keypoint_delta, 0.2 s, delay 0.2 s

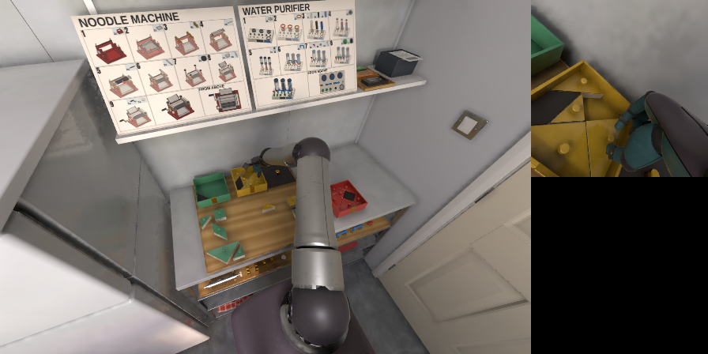R -44 806 764, 1 100 1, -44 -1 90, 13, tips 15 27 124, 16 65 125, 6 44 70, -10 41 62, -22 40 57. Base. Camera 1698, 0 74 67, 100 0 0

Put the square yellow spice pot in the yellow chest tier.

R553466464485500497490500489t500501500i500501500m500500502r500499503l500500502 B500500500
